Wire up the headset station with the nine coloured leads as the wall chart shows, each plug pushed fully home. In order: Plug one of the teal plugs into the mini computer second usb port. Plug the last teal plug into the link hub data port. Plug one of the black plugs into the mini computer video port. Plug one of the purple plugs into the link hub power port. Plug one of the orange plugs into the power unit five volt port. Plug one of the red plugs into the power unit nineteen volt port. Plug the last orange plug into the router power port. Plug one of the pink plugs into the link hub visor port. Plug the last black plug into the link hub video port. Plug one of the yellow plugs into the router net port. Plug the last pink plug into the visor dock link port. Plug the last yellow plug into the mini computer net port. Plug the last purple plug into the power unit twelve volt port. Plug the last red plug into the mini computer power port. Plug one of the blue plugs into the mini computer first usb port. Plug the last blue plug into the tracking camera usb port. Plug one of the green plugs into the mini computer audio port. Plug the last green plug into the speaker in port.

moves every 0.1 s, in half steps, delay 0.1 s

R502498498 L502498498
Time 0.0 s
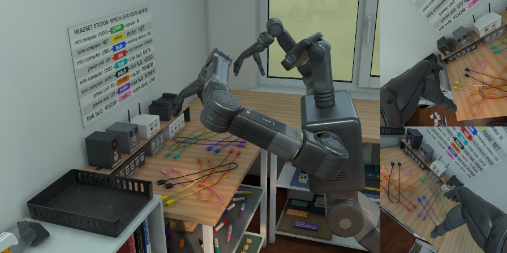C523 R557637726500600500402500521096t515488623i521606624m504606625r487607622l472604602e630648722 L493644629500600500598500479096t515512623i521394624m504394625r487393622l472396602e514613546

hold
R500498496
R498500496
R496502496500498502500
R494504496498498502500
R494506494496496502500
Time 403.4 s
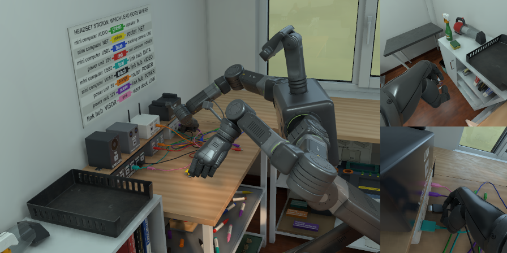C523 R479725776469589533564494576000t514541604i519553608m507545563r490543556l478542551e545649752 L495662547466591523557500582006t517469607i518438608m506457574r490460566l478461560e565638491

R498504500505512510500
R498504502503512510500
hold
R500500500
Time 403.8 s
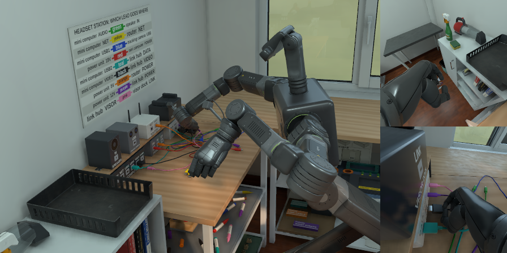C523 R479726776466586539570496571000t514541604i519553608m507545563r490543556l478542551e544650751 L495662547466591523557500582006t517469607i518438608m506457574r490460566l478461560e565638491

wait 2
R498500502
R496502504
hold
R496500502
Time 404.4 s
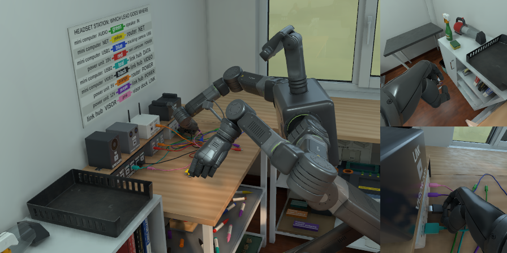C523 R478727777466586539571496571000t514541604i519553608m507545563r490543556l478542551e544650751 L495662547466591523557500582006t517469607i518438608m506457574r490460566l478461560e565638491

R496498502
R496498502
hold
R498498500
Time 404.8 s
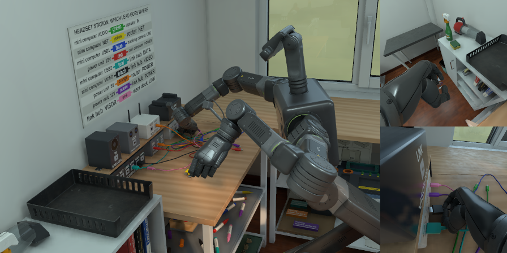C523 R478727777465586538570497571000t513542603i519553608m507545563r490543556l478542551e543651750 L495662547466591523557500582006t517469607i518438608m506457574r490460566l478461560e565638491

hold
R498498500
R498496500
hold
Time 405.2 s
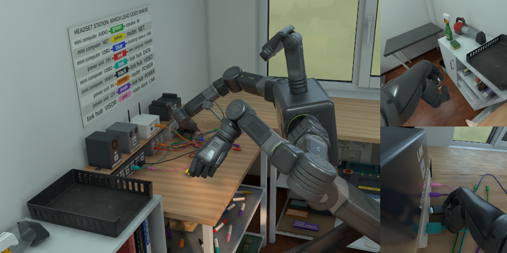C523 R478727777465586538570497571000t513542603i519553608m507545563r490543556l478542551e543651750 L495662547466591523557500582006t517469607i518438608m506457574r490460566l478461560e565638491

R498496500
R498496500
hold
R498496498t510524482
R496496500
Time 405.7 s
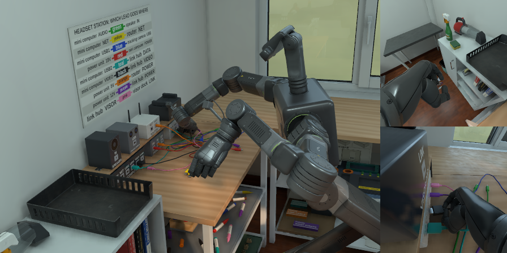C523 R477727777465586538570496571000t512542603i519553608m507545563r490543556l478542551e543651750 L495662547466591523557500582006t517469607i518438608m506457574r490460566l478461560e565638491

R496494500
R496494500
R496494500
R496494500
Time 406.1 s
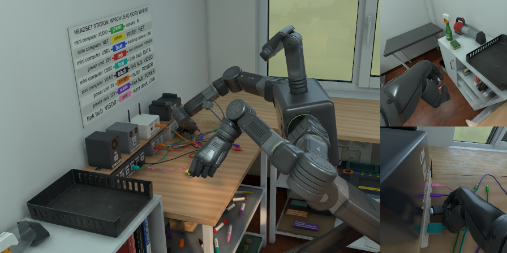C523 R477726777466586538570496571000t512542603i519553608m507545563r490543556l478542551e543650750 L495662547466591523557500582006t517469607i518438608m506457574r490460566l478461560e565638491

hold
hold
R504496496
R512498495500498500500
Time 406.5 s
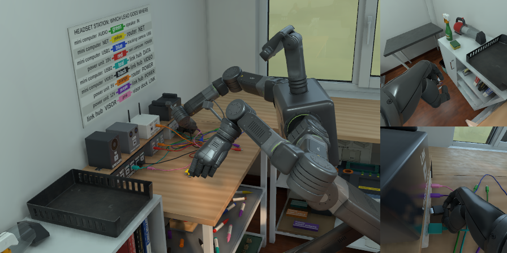C523 R477726777466586539571496571000t512542603i519553608m507545563r490543556l478542551e543650750 L495662547466591523557500582006t517469607i518438608m506457574r490460566l478461560e565638491

R520498496492490495500
R525496494487482489500
R525492494483478487500
R523494494483478487500
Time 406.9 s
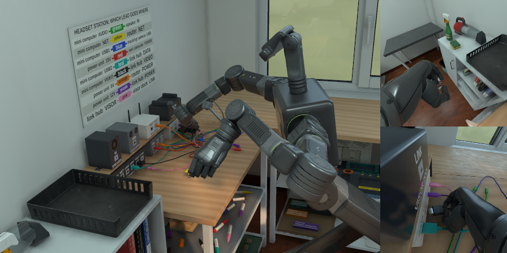C523 R480726776467589531564498577000t512542603i519553608m507545563r490543556l478542551e549649754 L495662547466591523557500582006t517469607i518438608m506457574r490460566l478461560e565638491

R516496497489484491500
R508496499
hold
R500498498500500500500
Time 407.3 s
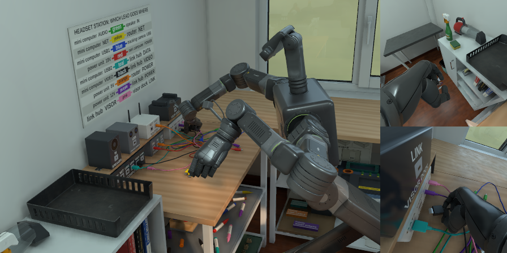C523 R483725775469593522557500582000t512542603i519553608m507545563r490543556l478542551e552648756 L495662547466591523557500582006t517469607i518438608m506457574r490460566l478461560e565638491

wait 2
R502498500
Rt509521485i506475479
Rt508518489i505478484m500500499r500501499
Rt507514492i504481487l500500499
Rt507511495i503485490
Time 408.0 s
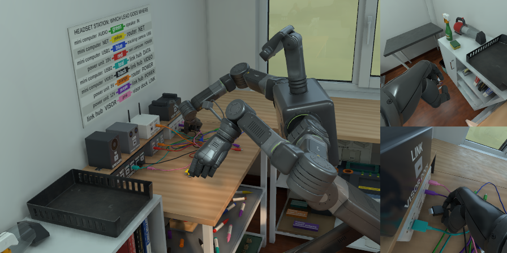C523 R483726775469593522557500582000t512541604i519553608m507545562r490544555l478542550e552648756 L495662547466591523557500582006t517469607i518438608m506457574r490460566l478461560e565638491

Rt506509496i502488492
Rt506508497i502489493l500500501
Rt505508497i502490494m500500501
R502498500500498500500t505510495i502488492r500499501
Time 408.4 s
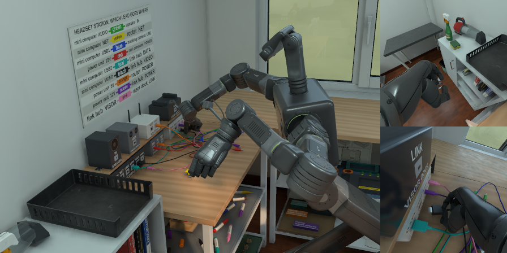C523 R483726775469593522557500582000t514539605i520552609m507545562r490544555l478542550e552648756 L495662547466591523557500582006t517469607i518438608m506457574r490460566l478461560e565638491

R502500500496488494500t506519487i504480484m500499503r500499502l501499502
R500502500493478487500t508528478i507473474m500500502l501499501
R500504498491472483500m500500501
R500504498491470483500t509528478m500500499r499500499e506490502
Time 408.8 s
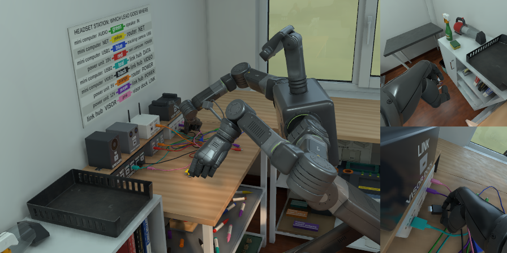C523 R483726774474595515547499588000t512541605i519551608m507545564r490543557l478541552e554648756 L495662547466591523557500582006t517469607i518438608m506457574r490460566l478461560e565638491

R500506498491468483500t510527478m500500499l500501499
R500504498493472485500t510525481i506476478
R502508498495482490500t510523483i505477480
R500510500t510520486i505479483m500500501r500500501l501500501
